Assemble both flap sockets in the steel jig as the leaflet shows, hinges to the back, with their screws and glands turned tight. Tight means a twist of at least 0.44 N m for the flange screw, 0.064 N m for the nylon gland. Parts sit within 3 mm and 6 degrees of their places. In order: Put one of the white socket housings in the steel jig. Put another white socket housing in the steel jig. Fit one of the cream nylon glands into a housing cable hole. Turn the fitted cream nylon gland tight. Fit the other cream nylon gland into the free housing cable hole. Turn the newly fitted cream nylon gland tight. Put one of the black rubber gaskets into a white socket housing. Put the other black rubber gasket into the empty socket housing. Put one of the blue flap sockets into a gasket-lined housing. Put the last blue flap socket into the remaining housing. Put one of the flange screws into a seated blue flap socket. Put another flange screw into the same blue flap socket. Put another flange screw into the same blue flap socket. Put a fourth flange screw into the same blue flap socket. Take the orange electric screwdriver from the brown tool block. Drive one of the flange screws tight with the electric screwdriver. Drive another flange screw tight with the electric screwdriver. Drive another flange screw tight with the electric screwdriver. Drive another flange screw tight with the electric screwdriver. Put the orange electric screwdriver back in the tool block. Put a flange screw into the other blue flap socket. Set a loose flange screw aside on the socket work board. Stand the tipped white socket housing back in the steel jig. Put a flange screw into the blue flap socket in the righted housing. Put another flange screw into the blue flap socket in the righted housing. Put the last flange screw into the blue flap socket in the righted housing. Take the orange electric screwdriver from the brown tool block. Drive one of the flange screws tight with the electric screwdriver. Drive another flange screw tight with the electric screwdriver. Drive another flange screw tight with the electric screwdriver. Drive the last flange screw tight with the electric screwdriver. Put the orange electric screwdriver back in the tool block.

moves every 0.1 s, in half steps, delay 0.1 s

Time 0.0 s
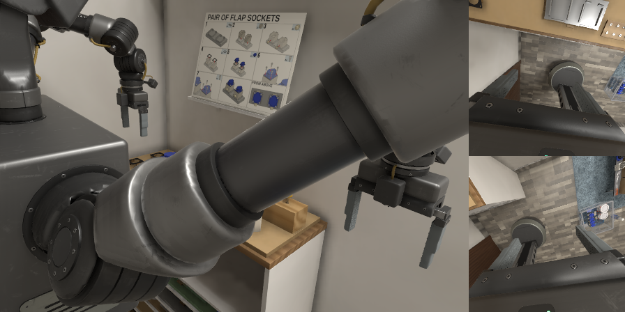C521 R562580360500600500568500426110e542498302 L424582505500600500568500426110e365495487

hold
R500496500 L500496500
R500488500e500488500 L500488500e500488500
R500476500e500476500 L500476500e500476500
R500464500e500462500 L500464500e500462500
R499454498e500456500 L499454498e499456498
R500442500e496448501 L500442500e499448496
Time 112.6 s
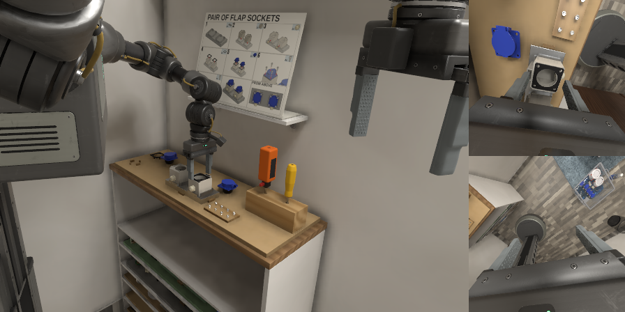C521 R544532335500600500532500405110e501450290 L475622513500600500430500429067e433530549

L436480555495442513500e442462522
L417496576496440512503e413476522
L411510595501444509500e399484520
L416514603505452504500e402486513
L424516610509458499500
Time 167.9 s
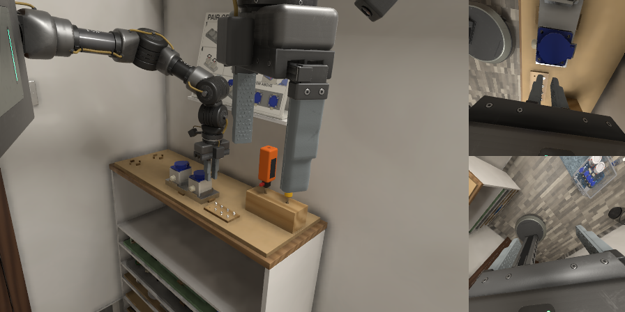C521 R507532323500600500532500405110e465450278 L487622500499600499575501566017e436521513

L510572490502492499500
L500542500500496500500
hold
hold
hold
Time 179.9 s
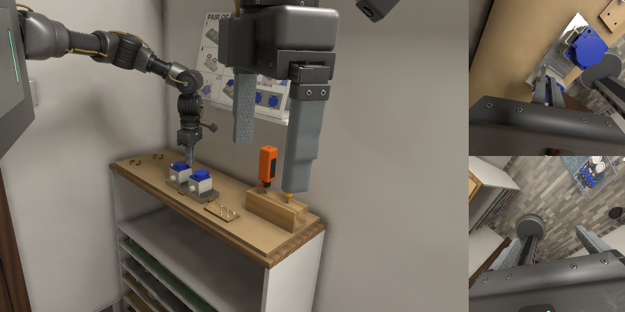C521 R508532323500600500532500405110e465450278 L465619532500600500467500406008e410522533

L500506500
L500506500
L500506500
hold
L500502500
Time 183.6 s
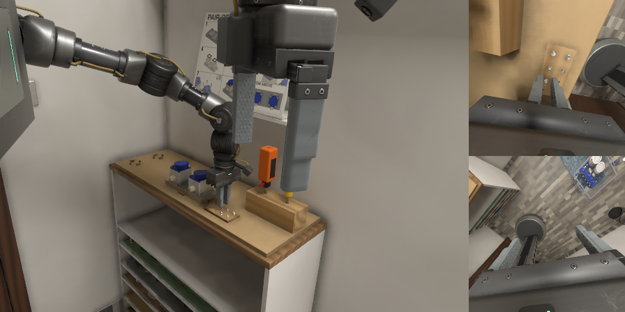C521 R507532323500600500532500405110e465450278 L497637489500600500430500428017e445536498

hold
L498506501
L497512502
L497514502
L498510501
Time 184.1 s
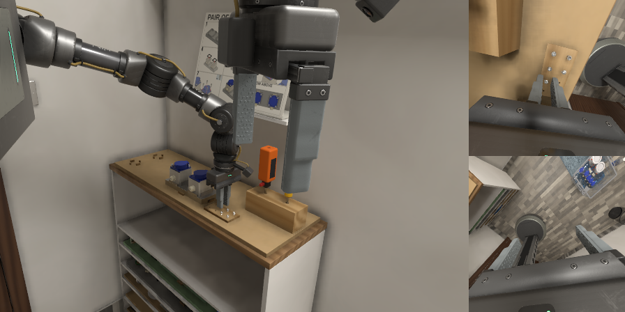C521 R508532323500600500532500405110e465450278 L497638489500600500430500428017e445537498

hold
L498502501500500500483
hold
hold
hold
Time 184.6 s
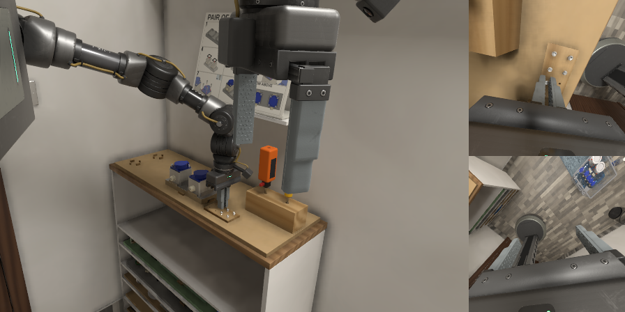C521 R508532323500600500532500405110e465450278 L496639490500600500430500428008e445537497

L500498500
L500486500
L496472501500504500500
L477452506503520498500
L454440511505536497500
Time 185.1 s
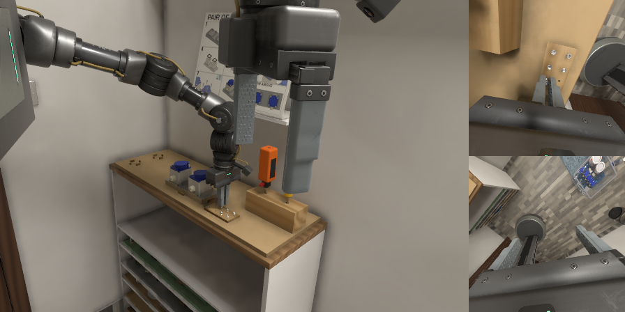C521 R508532323500600500532500405110e465450278 L496636490500600500429501430008e444536499

L422442521505544497500
L400452529503546498500e428446592
L391462540498544501500e418456588
L394464551495544506500e418456578
L401466565494544509500
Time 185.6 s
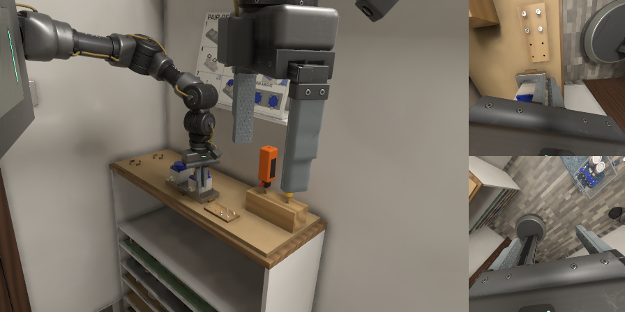C521 R507532323500600500532500405110e465450278 L476623497503600502409504459008e430524519

L409468576494544509500
L426472589496544505500
L441482600498542501500
L461498587500532500500
L477512565502518499500
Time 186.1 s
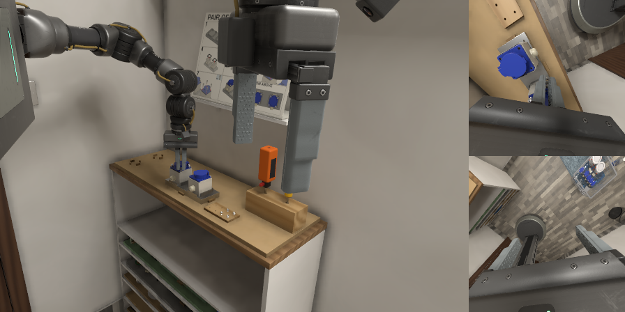C521 R507532323500600500532500405110e465450278 L458617517500600499400499494008e411516534

L492514533
hold
hold
L499500498502500499500
hold
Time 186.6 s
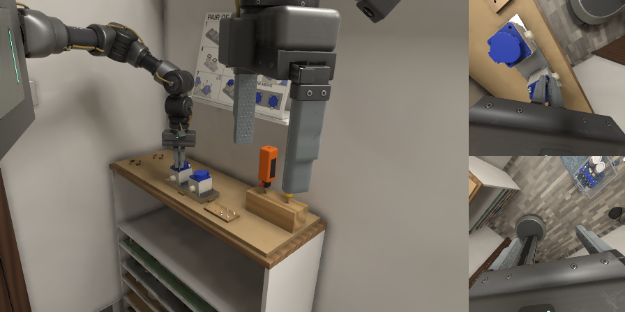C521 R508532323500600500532500405110e465450278 L456619523500600500400500499008e406517536

hold
hold
hold
L501498502
L500500503
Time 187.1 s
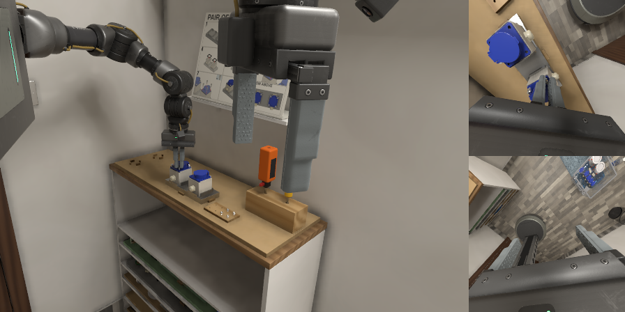C521 R508532323500600500532500405110e465450278 L456619523500600500400500499008e406517536

L498502501
L498506501
L500506500
L500506500
L499506498
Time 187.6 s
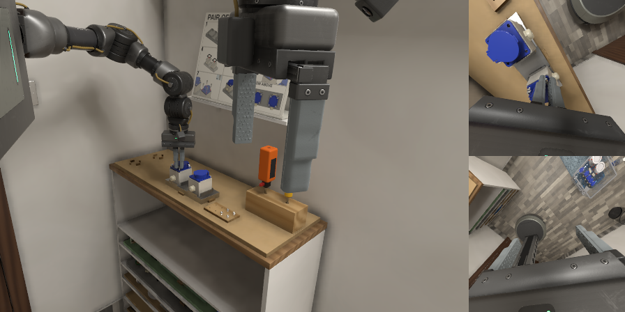C521 R507532323500600500532500405110e465450278 L456620524500600500400500499008e406517536

L499506498
L500506500
hold
L500500500
hold
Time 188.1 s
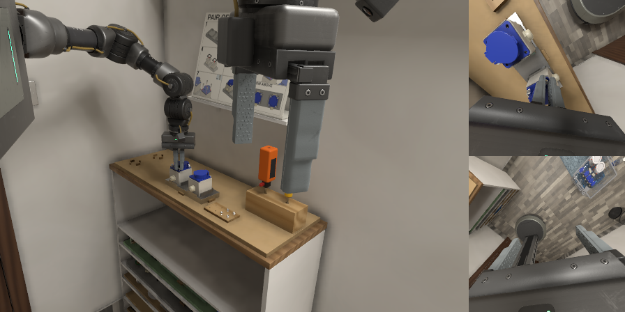C521 R507532323500600500532500405110e465450278 L456621523500600500400500499008e406518535

hold
hold
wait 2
L500500500500500500510
L500500500500500500506
hold
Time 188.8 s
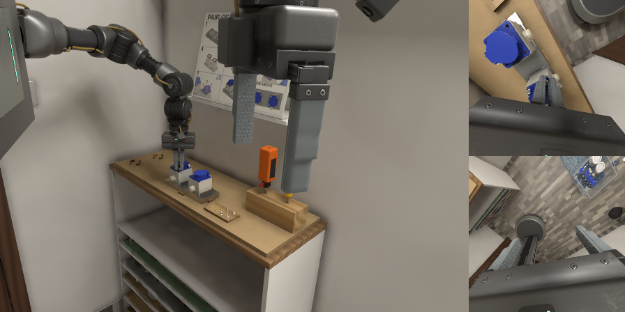C521 R508532323500600500532500405110e465450278 L456621523500600500400500499010e406518535

hold
L500498500
L500490500
L500480500500498500500
L505466497502478496500
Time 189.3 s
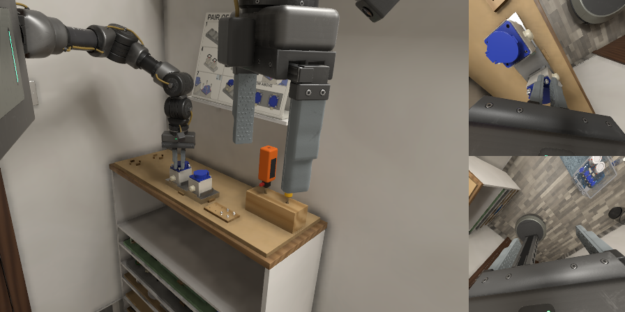C521 R508532323500600500532500405110e465450278 L456620523500600500400500499014e406518535

L514456492505454489500
L533456481506436484500
L553466467504428482500
L571476452502426482500
L586480442501424480540e561502472
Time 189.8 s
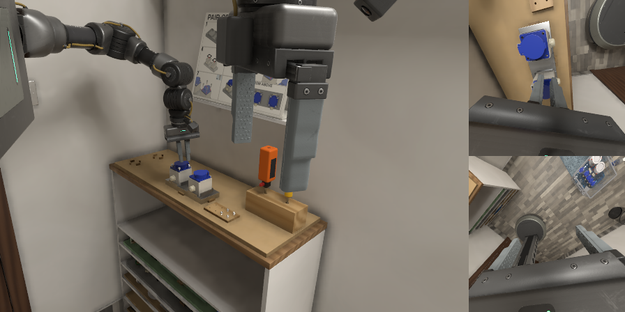C521 R507532323500600500532500405110e465450278 L463611519510599505410511457014e405515536

L599480435499426478540e575500461
L607480429498426477540
L609480425495428476531
L609478423494430475500
L609478425491432474500
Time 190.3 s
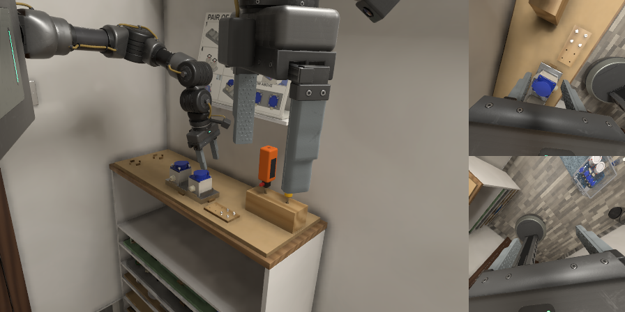C521 R508532323500600500532500405110e465450278 L487606502522597513455522414062e423517526

L606478428489430471500
L597480433488430469500
L589482442485430469500e559510434
L582488457484430467500
L575494474483432466500
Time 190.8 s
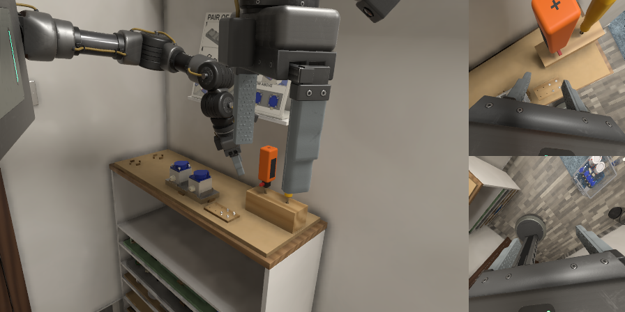C521 R508532323500600500532500405110e465450278 L511602486535592520515516402062e440520509

L559502493485444472500
L543504509487458478500
L525504511492476486500
hold
hold
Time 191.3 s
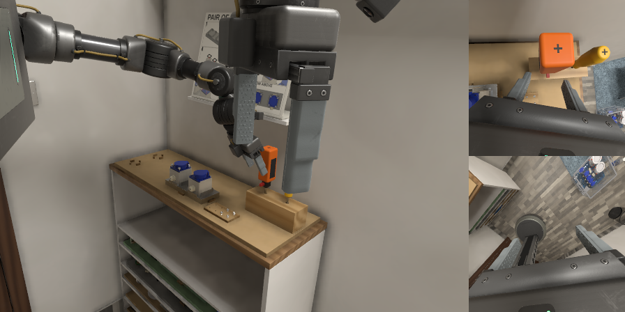C521 R508532323500600500532500405110e465450278 L523602485543587526551500414062e445525502

hold
L515500511500488500500
L532502524500476500500
L542502529500470500500
L538502527500472500500
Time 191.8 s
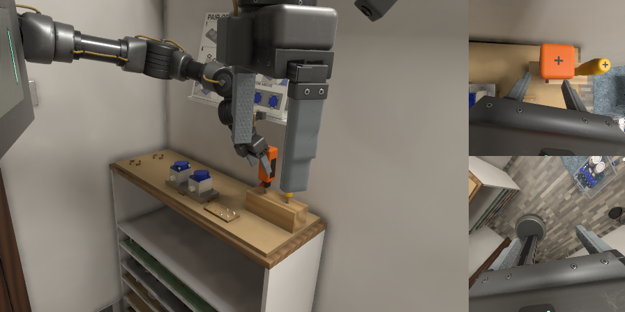C521 R507532323500600500532500405110e465450278 L526602488540587529559500419062e447525499

L529500521502478499500
L520500515502484499500
L513500511502490499500
L507500507500494500500
L503500505500496500500
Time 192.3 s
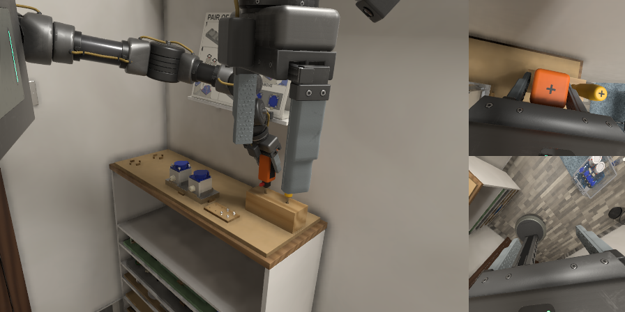C521 R508532323500600500532500405110e465450278 L532603491535586535571500429062e453526488

L501500502500498500460
L501500502502500499460
L500498500500500500460
L498498501500500500460
L498498501500500500490
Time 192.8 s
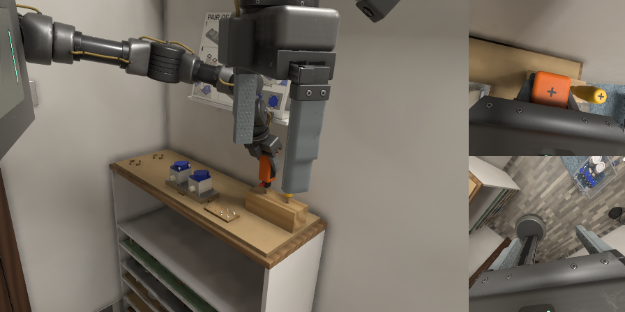C521 R508532323500600500532500405110e465450278 L533603492535587536571500430042e453526487

L498498501500500500490
L500496500500500500490
L500486500500504500500
L500470497500508500500
L497456495503514498500
L493446490505518494500e485468538
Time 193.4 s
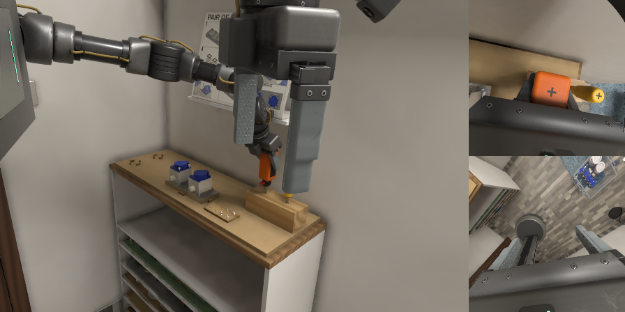C521 R508532323500600500532500405110e465450278 L533601492536587535570500428042e453525489

L492446489507520493500e483466539
L492446489508520494500
L494448487507520495500
L487450492505520497500
L457462506500520500500
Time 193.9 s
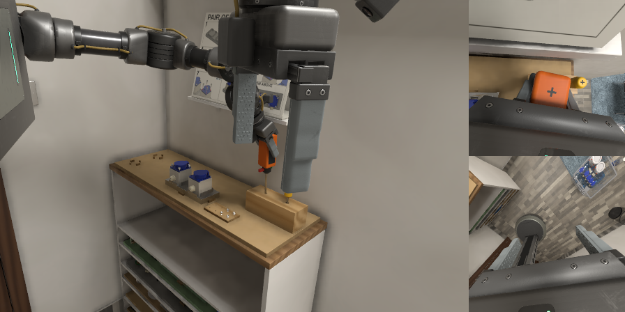C521 R508532323500600500532500405110e465451278 L531588490545583533558502418042e449517497

L421478524497520502500
L391488543495516503500e414490607
L378492552497514502500e402494601
L376492561498510501500e395492597
L379488561498510501500e390492587
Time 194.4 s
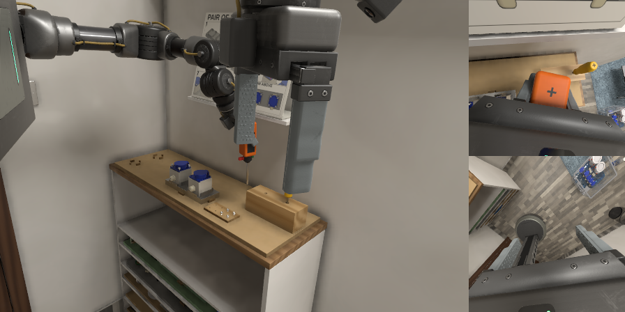C521 R508532323500600500532500405110e465450278 L513583496549583525545501411042e434514517

Re500500500 L384486565501508502500e383490578
L384484565501508502500e376494571
L384482568501508502500e369490561
L378492567500510503500e362496554
Re498502501 L379494564498510504500e355496544
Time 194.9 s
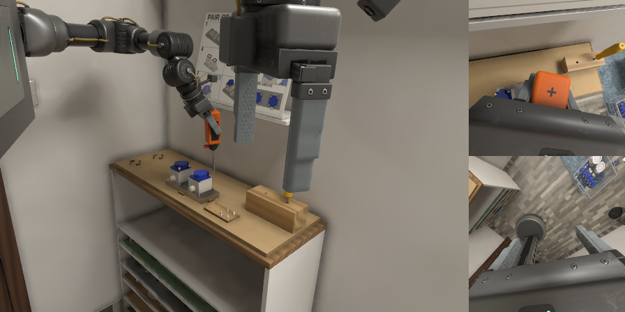C521 R508532323500600500532500405110e465450278 L486580511551583522538502407042e406512536

L381498557497512507500
L401500543495512506500
L425514529495512506500
L462508512495508503500
L486504505
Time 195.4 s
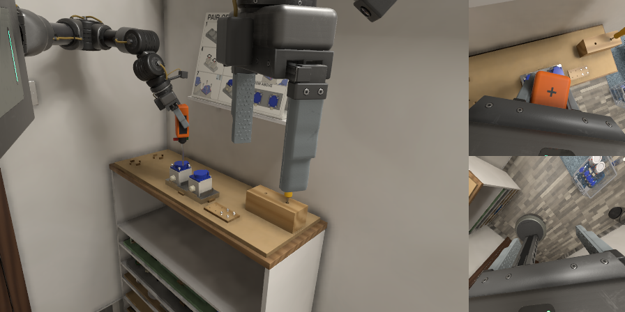C521 R507532323500600500532500405110e465450278 L461580524549586515529500404042e375512544

hold
hold
hold
L497500500
L497502500
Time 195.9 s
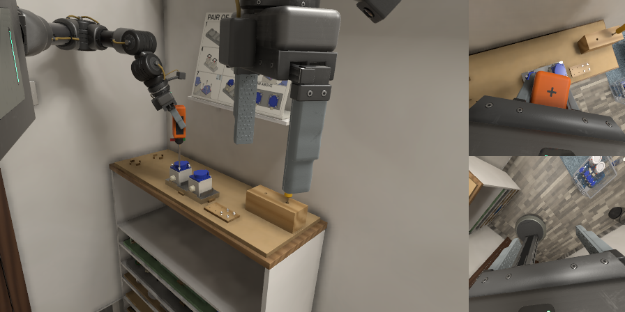C521 R508532323500600500532500405110e465450278 L459581525548587513527499404042e372513544

L498506501
L500506500
L500504500
L499502498
L499502498
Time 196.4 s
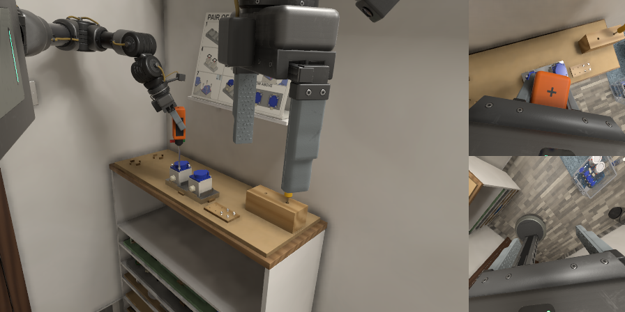C521 R508532323500600500532500405110e465450278 L459583525548587513527500404042e372513544

L499504498
L499506498500500500500
L500498500
L500498500
hold
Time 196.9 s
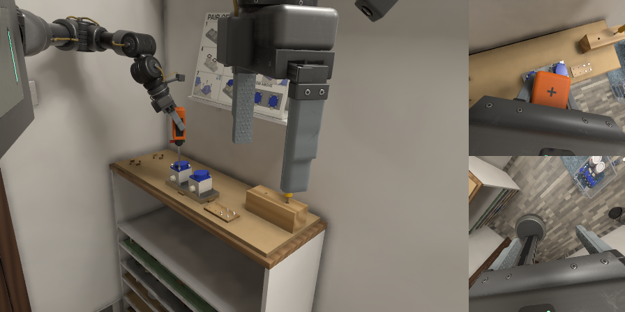C521 R507532323500600500532500405110e465450278 L459583525549586514527500404042e372513544

hold
hold
hold
L499500498
L499504498
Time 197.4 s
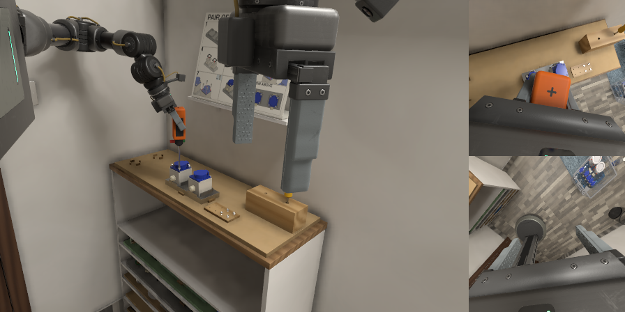C521 R508532323500600500532500405110e465450278 L459583525548586514527500404042e372513544

L499510498
L499512498
L500514500
hold
L501514502
L500516500
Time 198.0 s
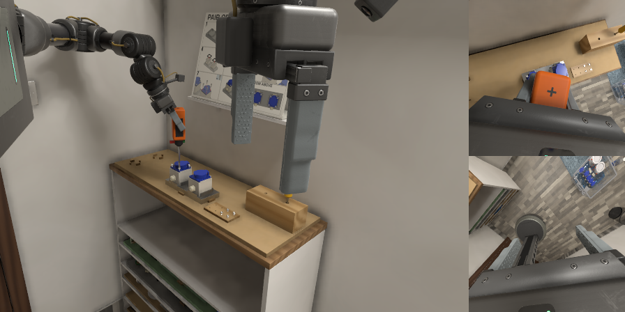C521 R507532323500600500532500405110e465450278 L459583525549586515528500404042e372514544

hold
hold
hold
hold
hold
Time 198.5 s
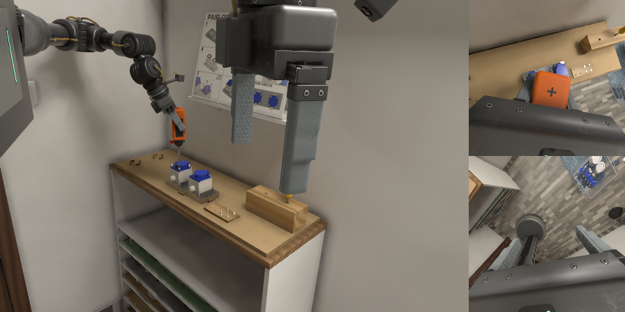C521 R507532323500600500532500405110e465450278 L459583525549586515529501404042e372514544

hold
hold
hold
hold
L500516500
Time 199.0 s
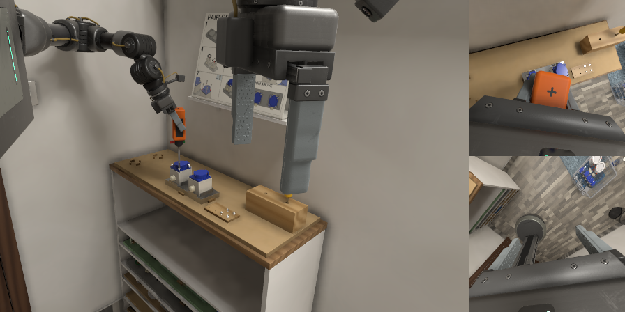C521 R507532323500600500532500405110e465450278 L459583525548586515529501404042e373514544

hold
hold
hold
hold
hold
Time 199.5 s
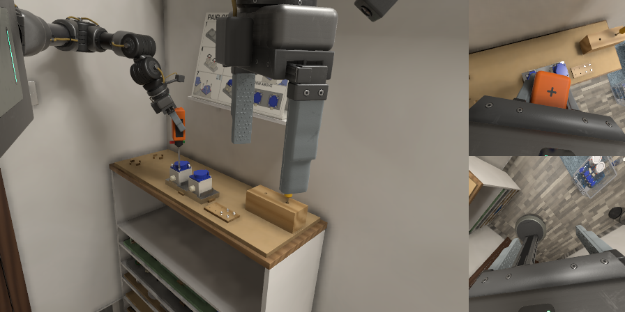C521 R507532323500600500532500405110e465450278 L459583525549586515529500404042e372514544

hold
hold
L500516500
hold
hold
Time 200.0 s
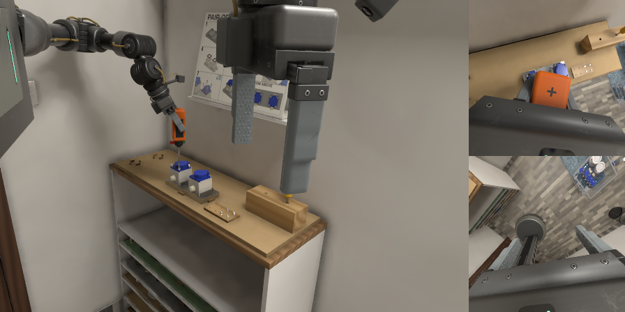C521 R507532323500600500532500405110e465450278 L459584525548586515529501404042e372514544

hold
hold
hold
hold
L500514500
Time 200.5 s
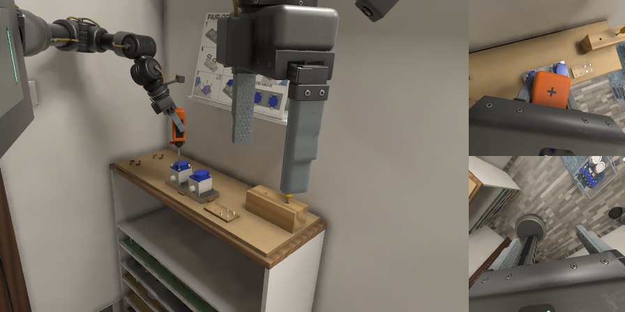C521 R507532323500600500532500405110e465450278 L459584525548586515529500404042e372514544

L500516500
hold
hold
hold
hold
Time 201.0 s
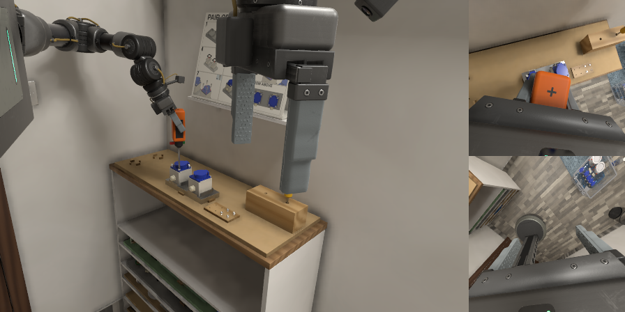C521 R507532323500600500532500405110e465450278 L459584525548586515529500404042e372514544

hold
L500516500
hold
hold
hold
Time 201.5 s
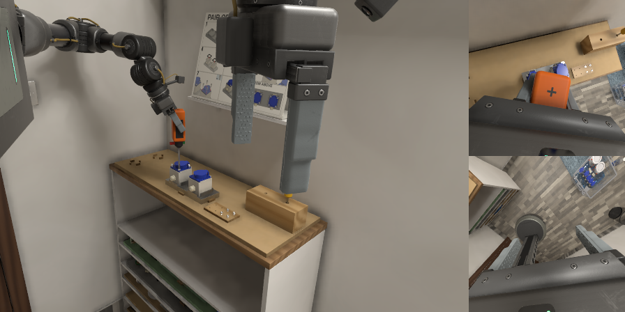C521 R507532323500600500532500405110e465450278 L459584525548586515530500405042e372514544

hold
hold
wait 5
L500512500498498501500
L501508502498488501500
L501504502498484501500
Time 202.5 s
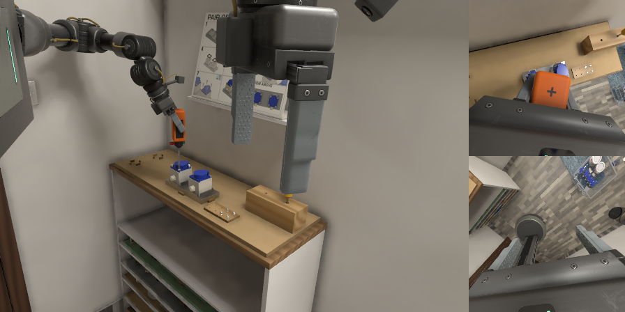C521 R507532323500600500532500405110e465450278 L459584525548586516532500405042e373514544

L501502502498482501500
L498500501500484500500
L498498501500490500500
L500496500
L500492500
